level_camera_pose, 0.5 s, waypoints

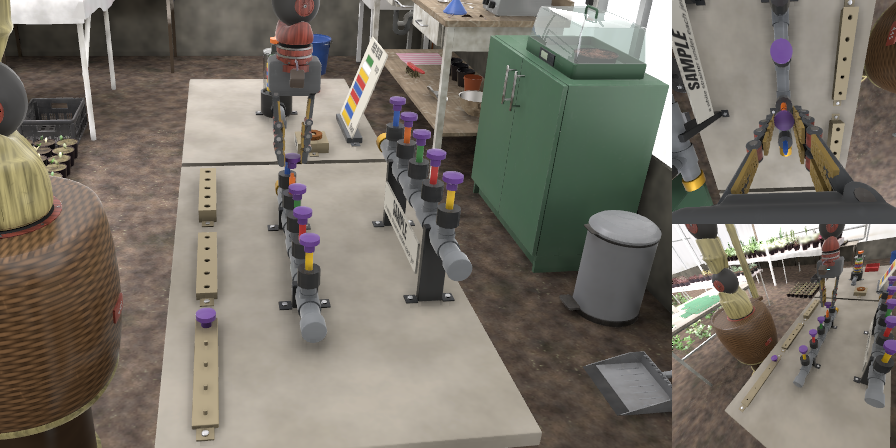R -62 513 1278, -1 100 0, -99 -1 -15, 30. Camera 697, 2 46 89, 100 -4 0
R484628570499600500401499485030

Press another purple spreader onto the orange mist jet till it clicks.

R484630568499600501401499484021
